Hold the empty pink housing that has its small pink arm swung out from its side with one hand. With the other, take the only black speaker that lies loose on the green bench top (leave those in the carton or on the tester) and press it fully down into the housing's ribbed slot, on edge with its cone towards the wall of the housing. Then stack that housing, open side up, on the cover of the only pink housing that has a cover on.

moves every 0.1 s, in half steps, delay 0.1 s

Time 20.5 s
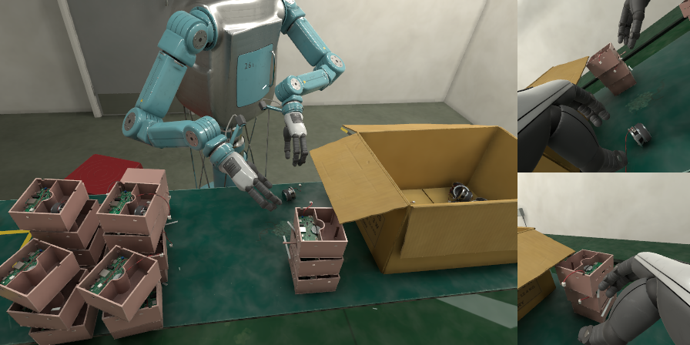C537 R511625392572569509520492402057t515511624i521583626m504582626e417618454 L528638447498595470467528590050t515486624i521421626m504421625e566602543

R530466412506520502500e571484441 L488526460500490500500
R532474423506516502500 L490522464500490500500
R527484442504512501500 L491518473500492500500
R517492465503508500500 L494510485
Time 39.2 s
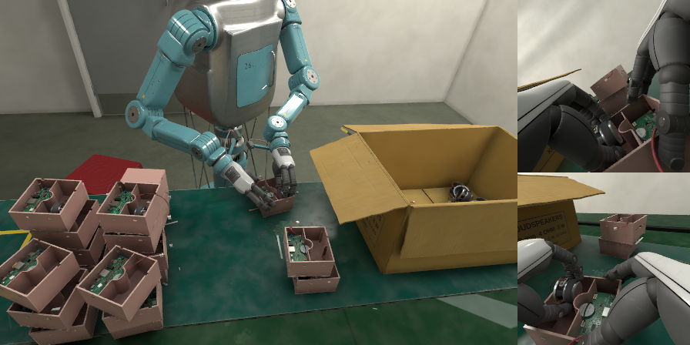C537 R508655426569570520531497405096t516489623i522605624m504602626e408624483 L522654427505583444470554578034t515480624i520429625m504432624e544612537

Lt500504500i501491500m500488501
Li501492500m500488501
Rt497526504 Li501493500m500488501
Lt500501500i501493500m500488502
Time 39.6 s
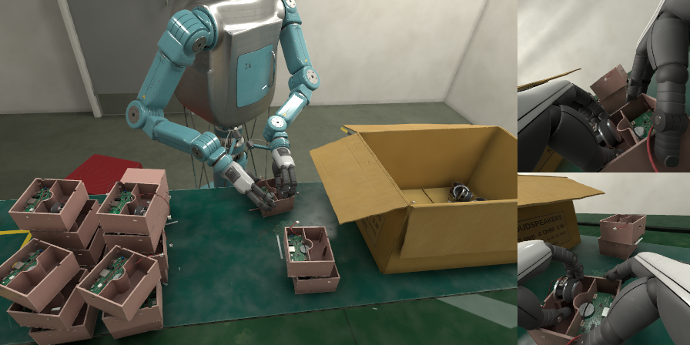C537 R508655426569570520531496405096t517489623i522605624m504602626e409624483 L522655427505583445470554579042t515482624i520425625m504427624e544612537

Lm500488502
L506502499i501500500
L508502503503500500500i500504500
L508494509m499491502
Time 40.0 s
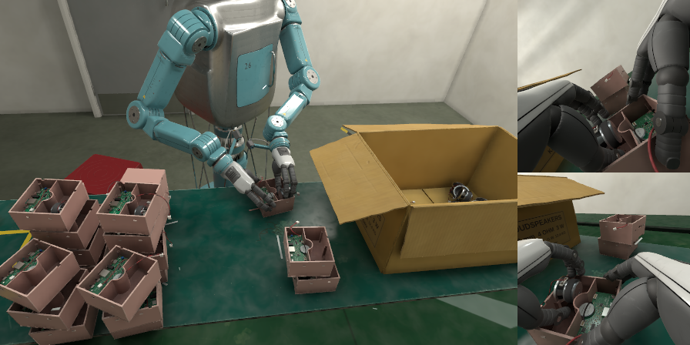C537 R508655426569570519531496405096t517489624i522605624m504602626e409624483 L522654427505583444470555578048t515484624i521419625m505423624e545612538

L505484514m499498501
Rt496526504 L499472514502500501500t500494499i500502500m500504499
L501466511503498502500t501484498i499508500m500509499
L507468501512496504500t502476495i499513498m500510498
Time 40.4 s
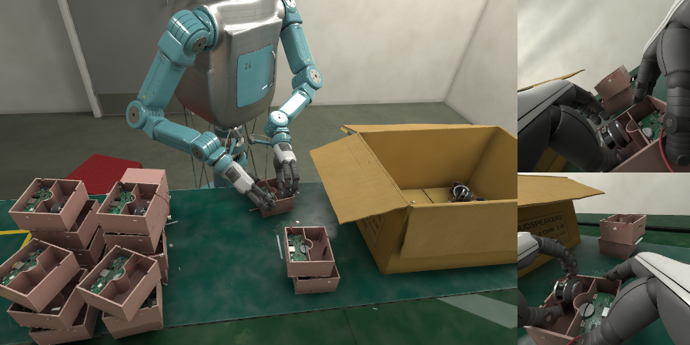C537 R508655426569570520531496405096t517489623i522605625m504602626e409624483 L523650430505584446469553579044t515480624i521423625m504420625e549612539

L513476490525496507500t500506501i500498501m500502501
L511482486527496508500i501493501
L507488491522496507500m500497501
L504494495513498503500
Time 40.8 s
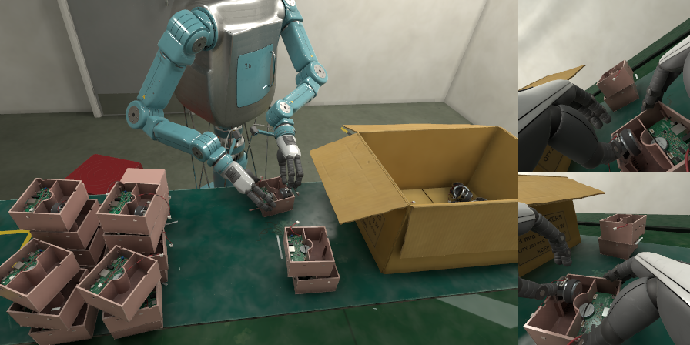C537 R508655426569570520531497405096t516489623i522605625m504602626e409624483 L525645429502591459465539585041t515480624i521424626m504423626e550605534

Li500499500e505488491
L500500500502500501500
hold
hold
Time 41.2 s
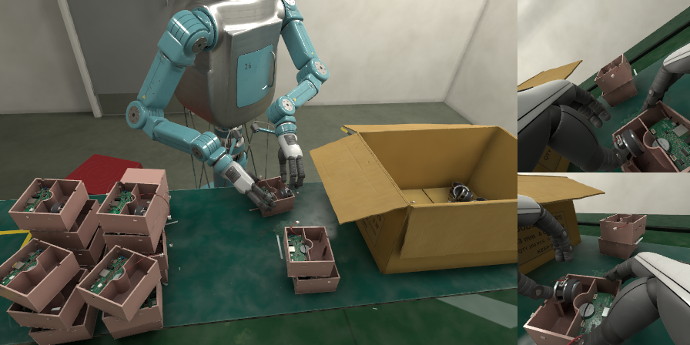C537 R508655426569570520531497405096t516489623i522605625m504602626e409625483 L525645429502593463464535587045t515483624i521423626m504423625e551604533

hold
Rt496526504i499484504 Lt509495501i500492500m500497501
Lt537477495i501472497m500480503
Lt551455480i503453487m500455498
Lt541439463i505449475m500440484
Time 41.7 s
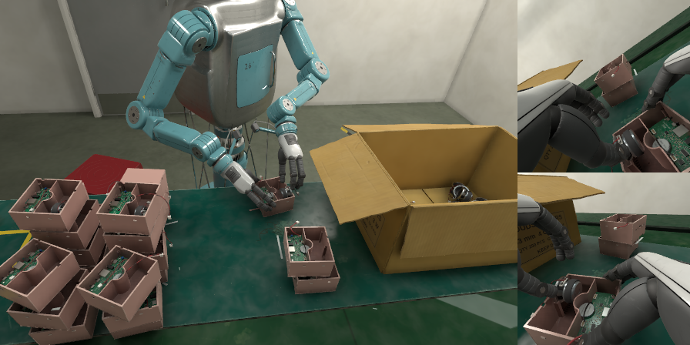C537 R508655426569570520531497405096t516489623i522604625m504602626e409625483 L526645429501593463464535587049t541471624i522404625m504409628e551604533

Lt506435455i504464476m500453480
Lt488455468
Lt488479485m501490491
Lt492495498i498504505m500498498
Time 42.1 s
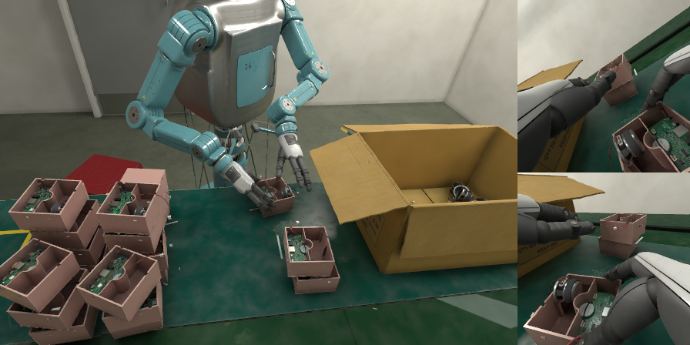C537 R508655426569570520531497405096t516489623i522604625m504602626e409625483 L526645429501593463464535587032t565404579i526360600m504355610e551604533

Lt497509507i492532523m499532516
Lt491524512i491565529m500582509
Lt482537510i494575518m502594474
Lt470544498i498557504m503565453
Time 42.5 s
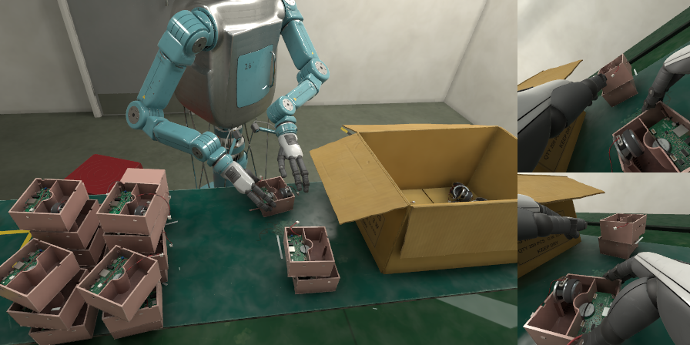C537 R508655426569570520531497405096t516489623i522604625m504602626e409625483 L526645429501593463464535587000t552414587i518405627m504414624e551604533

Rt495525504 Lt474535493i500530497m502524464
Lt484521495i500511498m501505487
Lt493507497m500501494
Lt496503498i500506498m500500495
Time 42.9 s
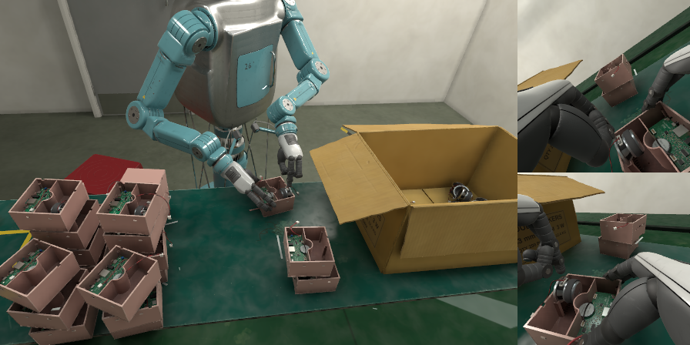C537 R508655426569570520531497405096t516489623i522604625m504602626e409625483 L526645429501593463464535587000t525452582i517447626m506457580e551604533

hold
L498506499498500499500
L498512499497502500500m500500499
L496516499
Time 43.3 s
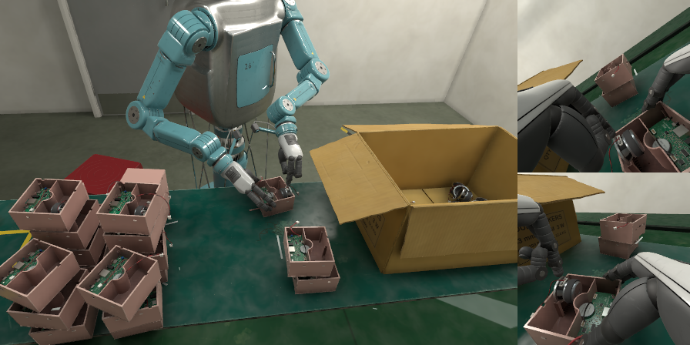C537 R508655426569570520531497405096t516489623i522604625m504602626e409625483 L525646429501593463464535586000t521455580i517452624m506457575e551605533

L498516499497502500500
L498516499
L500516500
L499518502i500502500
